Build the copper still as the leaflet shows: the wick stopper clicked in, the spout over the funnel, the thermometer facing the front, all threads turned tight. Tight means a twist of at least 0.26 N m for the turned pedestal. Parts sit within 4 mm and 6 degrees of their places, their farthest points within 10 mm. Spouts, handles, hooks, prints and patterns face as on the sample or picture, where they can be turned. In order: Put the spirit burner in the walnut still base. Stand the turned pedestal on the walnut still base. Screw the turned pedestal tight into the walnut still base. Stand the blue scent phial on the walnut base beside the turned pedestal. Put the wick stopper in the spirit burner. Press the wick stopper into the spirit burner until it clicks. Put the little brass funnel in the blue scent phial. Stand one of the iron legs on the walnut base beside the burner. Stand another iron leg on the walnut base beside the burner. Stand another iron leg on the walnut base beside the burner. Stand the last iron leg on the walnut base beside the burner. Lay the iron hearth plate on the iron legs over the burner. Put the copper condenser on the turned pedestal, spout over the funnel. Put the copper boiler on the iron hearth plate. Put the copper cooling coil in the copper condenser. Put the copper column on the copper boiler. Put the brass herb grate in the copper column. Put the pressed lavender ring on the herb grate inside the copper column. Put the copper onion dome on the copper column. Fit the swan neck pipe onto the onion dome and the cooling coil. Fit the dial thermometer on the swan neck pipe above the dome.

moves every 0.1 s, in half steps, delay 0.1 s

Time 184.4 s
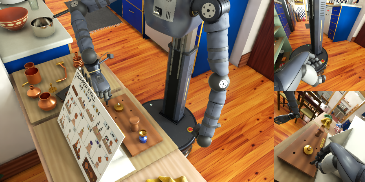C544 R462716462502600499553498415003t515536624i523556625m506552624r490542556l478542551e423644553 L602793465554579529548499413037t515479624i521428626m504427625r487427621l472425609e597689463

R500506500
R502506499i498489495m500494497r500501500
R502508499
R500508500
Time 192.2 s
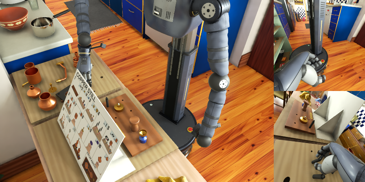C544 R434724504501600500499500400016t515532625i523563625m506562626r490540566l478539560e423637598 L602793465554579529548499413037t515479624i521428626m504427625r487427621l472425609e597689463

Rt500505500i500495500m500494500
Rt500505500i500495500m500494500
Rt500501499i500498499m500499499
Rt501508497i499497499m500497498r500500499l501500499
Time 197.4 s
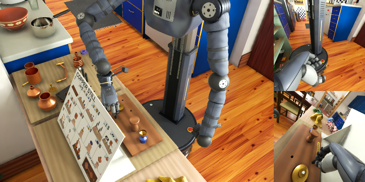C544 R474721444503600494529494405002t515539624i524557625m506555625r490543556l478542551e433653539 L602793465554579529548499413037t515479624i521428626m504427625r487427621l472425609e596689463

hold
hold
hold
R500500500
hold
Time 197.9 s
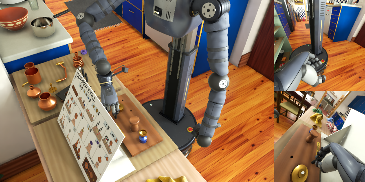C544 R474721444503600494529494405003t515538624i524557625m506555625r490543556l478542551e433653539 L602793465554579529548499413037t515479624i521428626m504427625r487427621l472425609e596689463

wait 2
R500502500t501513496i499493498m500495498
R499508503t500504499i499497499m500498499
R499516505503500501500t500499500i500501500m500501500
R497516507t500498500i500502500m500502500
Rt500497500i500503500m500503500
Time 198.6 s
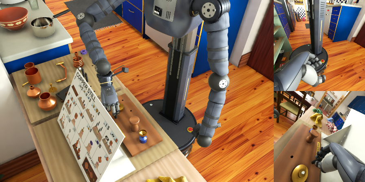C544 R474721444503600494529494405004t515538624i524558625m506556625r490543556l478542551e433653539 L602793465554579529548499413037t515479624i521428626m504427625r487427621l472425609e596689463

Rt500496500i500504500m500504500
R499506503t500489500i500511500m500514500r500500503l501498503
Rt500490500i500513500m500515500r500499504l500499503
Rt500492500i500508500m500509500r500498507l501498505
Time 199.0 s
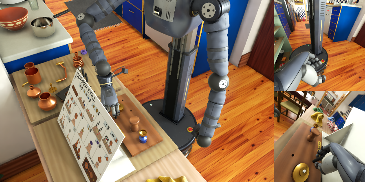C544 R473723445502600496529495404016t515532624i524565625m506562625r490543557l478542551e433654539 L602793465554579529548499413037t515479624i521428626m504427625r487427621l472425609e596689463

Ri499500500m500501500r500499504l500499503
Ri500497500r500501503
Rr500500502l500500502
R500494500i500499500r500500502
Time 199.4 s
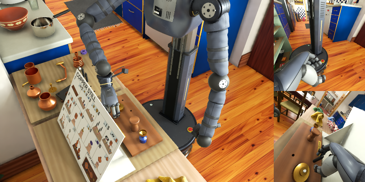C544 R473723445502600496529495404031t515524624i524571625m506570625r490541563l478540556e433654539 L602793465554579529548499413037t515479624i521428626m504427625r487427621l472425609e596689463

R500474500
R498454501r500500501l501500502
R498440504r500499501
R497438514502502499500
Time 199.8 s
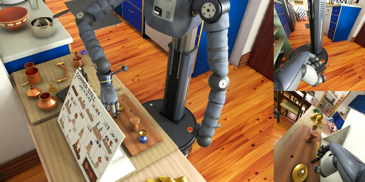C544 R473718445502600496529495404031t515524624i524570625m506570625r490541565l478540558e432651540 L602793465555579529548499413037t515479624i521428626m504427625r487427621l472425609e596689463

R484452543502506499500r500499501
R471470576500508500500
R460482596500508500500e464480592
R457488603503510501500
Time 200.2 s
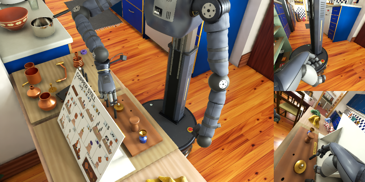C544 R470708453502600496525495403031t515524624i524570625m506570625r490540566l479540559e426647549 L602794465554579529548499413037t515479624i521428626m504427625r487427621l472425609e596689463

R456492601503512501500
R454494598503512501500
R451494597504512500500
R448496596503512501500
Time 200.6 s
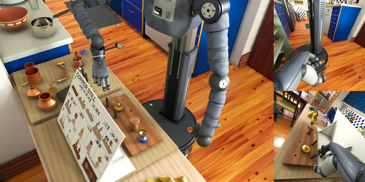C544 R460705476501600497517496402031t515524624i524570625m506570625r490540566l479540559e421643572 L602793465555579529548499413037t515479624i521428626m504427625r487427621l472425609e597689463

R443500595503512501500
R438502591503512501500
R434508584503510501500e514454585
R431514579503510501500
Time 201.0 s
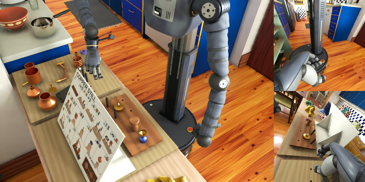C544 R447705496500600498508498400031t515524624i524570625m506570625r490540566l479540559e422635595 L602793465555579529549499413037t515479624i521428626m504427625r487427621l472425609e597689463

R431520565503510501500
R438526551502508499500
R447528536502506499500
R459526525
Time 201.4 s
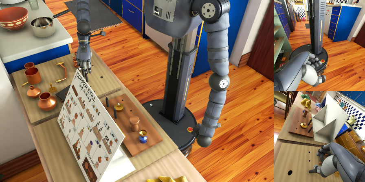C544 R433709511500600499501499400031t515524624i524570625m506570625r490540566l479540559e425628608 L602793465554579529548499413037t515479624i521428626m504427625r487427621l472425609e597689463

R478516513
R493506504
hold
hold
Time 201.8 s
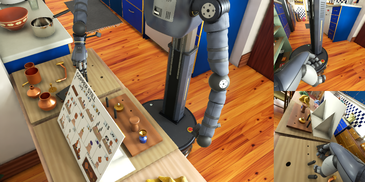C544 R427713514501600500500500400031t515524624i524570625m506570625r490540566l479540559e426628609 L602793465554579529548499413037t515479624i521428626m504427625r487427621l472425609e597689463

R500516500501500502500t500502500i500498500m500498500
R498532501t501504500m500499500
R498538501t500501500m500498500
R500536500t500504500i500498500m500498500
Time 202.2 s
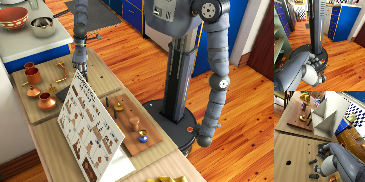C544 R427717515500600500500500400027t515527624i524568625m506569625r490540566l479540559e426629608 L602793465554579529548499413037t515479624i521428626m504427625r487427621l472425609e597689463

R500530500t500499500i500499500m500499500
R500524500t500505499i500498499m500499499r500500499
Rt500498500i500501500m500501500r500501500
Rm500501501r500500501
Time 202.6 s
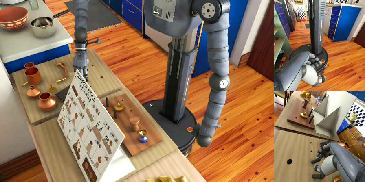C544 R427723515500600500500500400022t515529624i524566625m506567624r490540566l479540559e425632606 L602793465554579529548499413037t515479624i521428626m504427625r487427621l472425609e597689463

R500500500t500497501r500500501
hold
Rt500503500i500497500m500496500
Rt500505500i500496500m500495500
Rt500505500i500496500m500495500
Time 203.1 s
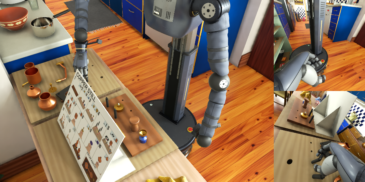C544 R427723514500600500500500400025t515527624i524567625m506567625r490540566l479540559e425632606 L602793465554579529548499413037t515479624i521428626m504427625r487427621l472425609e597689463

Rt500504500i500496500m500495500
Rt500504500i500496500m500495500
Rt500504500i500496500m500495500
Rt500504500i500495500m500495500
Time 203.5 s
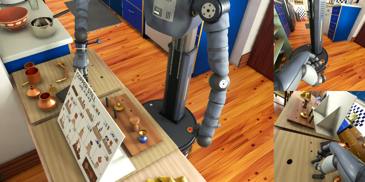C544 R427723514500600500500500400013t515533624i524562625m506560625r490540566l479540559e425632606 L602793465554579529548499413037t515479624i521428626m504427625r487427621l472425609e597689463

Rt500504500i500495500m500495500
Rt500504500i500495500m500495500
Rt500499500i500501500m500494500
Rt501508498i499497499m500497498r500500499
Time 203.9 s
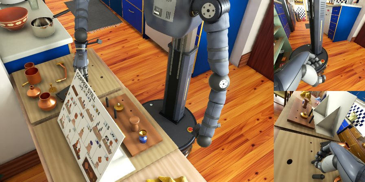C544 R427723514500600500500500400006t515535625i524557626m506555626r490540566l479540559e425632606 L602793465554579529548499413037t515479624i521428626m504427625r487427621l472425609e597689463

Rt501515494i498494497m500496496r500500497l500500497
R500496500t501513496i499495498m500498497
R500478500t501512496i499494498m500496498r500500497
R502460496i499492497m500494497r500500497l501501498
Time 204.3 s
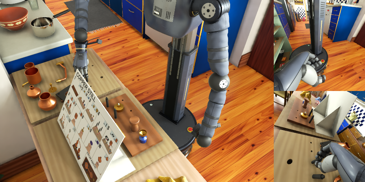C544 R427723515500600500500500400004t515537624i524558625m506555625r490540564l479540557e425632606 L602793465554579529548499413037t515479624i521428626m504427625r487427621l472425609e597689463

R520456483500502500500r500500497l501501498
R542462465500506500500r500500497l501501498
R563472446500508500500t501513495m499494497r500500497l500500498
R576482433500510500500t501514495m499493497l500500498e488538444
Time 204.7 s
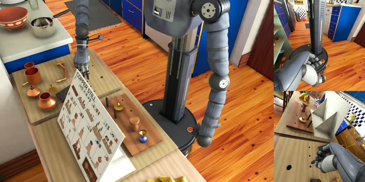C544 R431715511500600500498500400003t515537624i524557625m507555625r490540561l479541555e425631606 L602793465555579529548499413037t515479624i521428626m504427625r487427621l472425609e597689463

R582490427500512500500t502516494i498491497m499492496r500501497l500500498e488548430
R585496428500512500500t502517494l500501498e493558422
R586498430500512500500e500562414
R587500431500512500500r500501499l500501499
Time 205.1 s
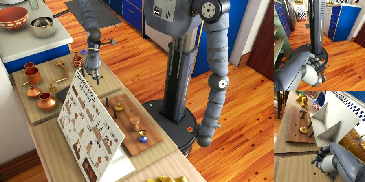C544 R449713496500600501490501401003t515538624i524557625m506554625r490541557l479541552e423641592 L602793465554579529548499413037t515479624i521428626m504427625r487427621l472425609e596689463

R586502434500510500500
R584504438500510500500
R576508445498508501500i497490496r499502499
R567508455498506501500e528540427
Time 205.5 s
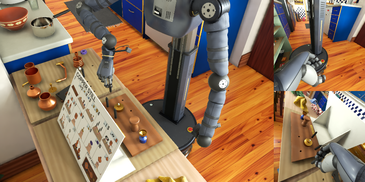C544 R468713481500600501481501402003t515538624i525557625m506554625r490542556l478542551e427655572 L602793465554579529548499413037t515479624i521428626m504427625r487427621l472425609e596689463

R554510470500504500500
R543510481500502500500
R525508492
hold
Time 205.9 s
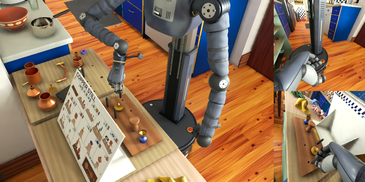C544 R480715474500600501478500402003t515538624i524557625m506554625r490543556l478542551e432663559 L602793465554579529548499413037t515479624i521428626m504427625r487427621l472425609e597689463

hold
hold
R501502502497500499500
R500506504493500500500
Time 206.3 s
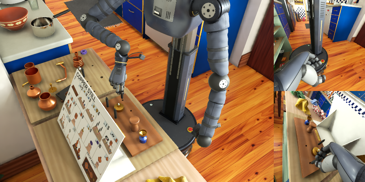C544 R481716474500600500478500402003t515538624i524557625m506554625r490543556l478542551e433664559 L602793465555579529548499413037t515479624i521428626m504427625r487427621l472425609e597689463

R501508506488500500500
R500508504
R499506503497500499500
R500508500
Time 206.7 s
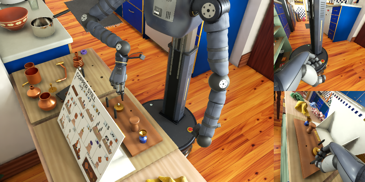C544 R481717474500600494478495403003t515538624i524557625m506554625r490543556l478542551e433665562 L602793465554579529548499413037t515479624i521428626m504427625r487427621l472425609e597689463

R500510500
R500508500
R500508500
R500512500
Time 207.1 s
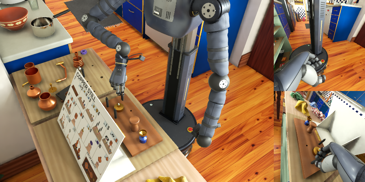C544 R481719474500600494478494403003t515538624i524557625m506554625r490543556l478542551e434666563 L602793465554579529548499413037t515479624i521428626m504427625r487427621l472425609e597689463

R499514503
R499516503
R498516504
R498516504
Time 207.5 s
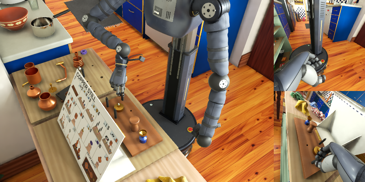C544 R481720474500600494478494403003t515538624i524557625m506554625r490543556l478542551e434666563 L602793465554579529548499413037t515479624i521428626m504427625r487427621l472425609e597689463

R497514507
R497514507
hold
hold
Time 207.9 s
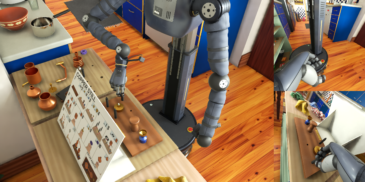C544 R481721474500600493478493403002t515538624i524557625m506554624r490543556l478542551e434667564 L602793465554579529548499413037t515479624i521428626m504427625r487427621l472425609e597689463

R499500498500500500500t501516494m500494497
hold
hold
hold
R499502503
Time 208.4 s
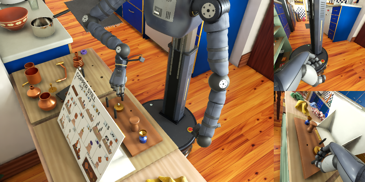C544 R481721474500600493478493403003t515538624i524557625m507554625r490543556l478542551e434667564 L602793465554579529548499413037t515479624i521428626m504427625r487427621l472425609e597689463

R500500500
hold
hold
hold
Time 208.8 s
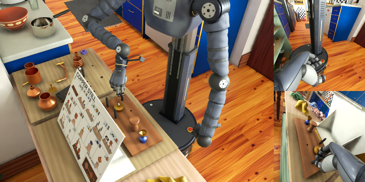C544 R481721474500600493478494403003t515538624i524557625m507554625r490543556l478542551e434667564 L602793465554579529548499413037t515479624i521428626m504427625r487427621l472425609e597689463

Rt501513496i498491497m499495498
R499508503t500505498i499497499m500498499
R499514505502500499500t500499500i500501500m500501500
R497514507t500498500i500502500m500502500
R496514505503502501500t500497500i500503500m500503500
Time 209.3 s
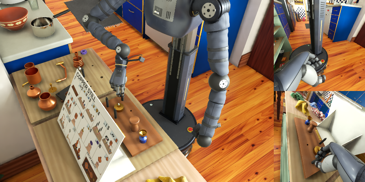C544 R481721474501600493478494403005t515537624i524559626m506555625r490543556l478542551e434667564 L602793465554579529548499413037t515479624i521428626m504427625r487427621l472425609e597689463

Rt500496500i500503500m500504500
Rt500489500i500510499m500513500r500499502l500500502
Rt500490500i500511499r500498506l501498505
Ri500507500r500499504l501497505
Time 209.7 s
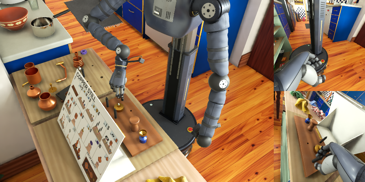C544 R480723475500600494477494403021t515529624i524567625m506565625r490542557l478542552e435667565 L602793465554579529548499413037t515479624i521428626m504427625r487427621l472425609e597689463

Rt500496500i500501500r501497504l501498505
Rr500498504l500500503
R500498500l500500502
R500496500r500500502l500500502
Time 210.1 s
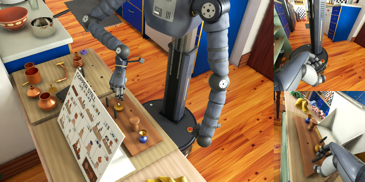C544 R480723475500600494477495403031t515524624i524570625m506569625r490539563l478540558e435667565 L602793465554579529548499413037t515479624i521428626m504427625r487427621l472425609e597689463

R500480500r500501502
R500460500
R498446501
R494442506500502500500
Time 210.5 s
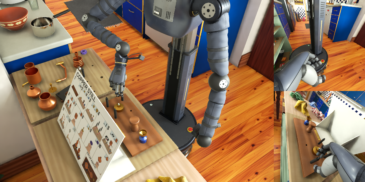C544 R480717475500600494477494403031t515524624i524570625m506570625r490540566l478539560e434666564 L602793465555579529548499413037t515479624i521428626m504427625r487427621l472425609e597689463

R474454523502508499500e478472518
R450470542502512499500e474466546
R432486555503516501500e476466568
R423496562503520501500e480464580
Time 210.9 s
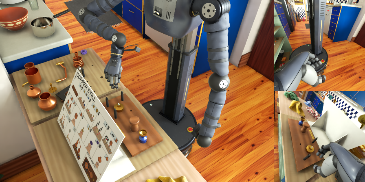C544 R473708481500600495471495404031t515524624i524570625m506570625r490540566l478539560e429660569 L602793465554579529548499413037t515479624i521428626m504427625r487427621l472425609e597689463

R422500564502522499500e485462584
R420502562503524501500e489460579
R420502562503524501500
R419502560503524501500
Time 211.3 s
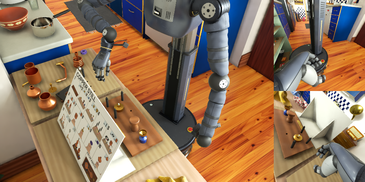C544 R456708495499600497455497411031t515524624i524570625m506570625r490540566l478539560e426652586 L602793465555579529548499413037t515479624i521428626m504427625r487427621l472425609e597689463

R420504562502524499500
R419506563502524499500
R422506564504522500500
R425508561504520500500
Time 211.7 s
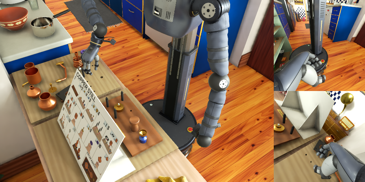C544 R438709509499600498440498420031t515524624i524570625m506570625r490540566l478539560e427642602 L602793465555579529548499413037t515479624i521428626m504427625r487427621l472425609e597689463

R435510555502516499500
R445512552500514500500
R457512545501512502500
R468510536503508501500
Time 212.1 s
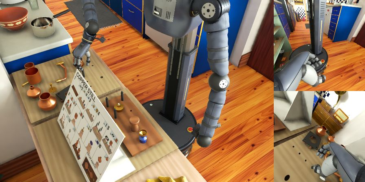C544 R424711521500600500431499428031t515524624i524570625m506570625r490540566l478539560e429633612 L602793465554579529548499413037t515479624i521428626m504427625r487427621l472425609e597689463

R483506522502504499500
hold
hold
hold
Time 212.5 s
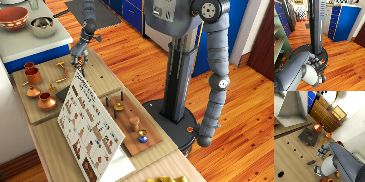C544 R421712525500600501429500430031t515524624i524570625m506570625r490540566l478539560e430630615 L602793465554579529548499413037t515479624i521428626m504427625r487427621l472425609e597689463

hold
R500518500t500502500i500498500m500498500
R500534500498500501500i499500500m500499500
R500540500t501508499i499497500m500497499r500500498l501500498
R500536500t500501500i500500501m500499500r500500501l501500500
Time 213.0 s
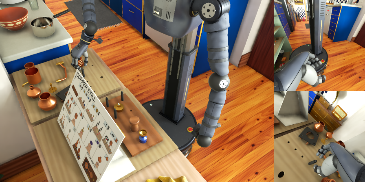C544 R421716525500600500429500430029t515525624i524569625m506568625r490540566l478539560e430632614 L602793465554579529548499413037t515479624i521428626m504427625r487427621l472425609e597689463

R502530499t500507498i500496499m500496499r500500499l500500499e496510489
R501524502t499499501i501500500m500500501r500500501l500500501
R500512500t499497501m500501501
Ri500501501
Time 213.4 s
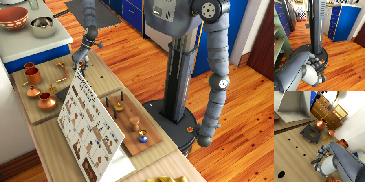C544 R421723524499600500429499430021t515531623i524567625m506566624r490540565l479539559e429635612 L602793465555579529548499413037t515479624i521428626m504427625r487427621l472425609e597689463

hold
Rt500499500
Rt500504500i500495500m500496500
Rt500505500i500494500m500495500
Rt500505500i500494500m500495500
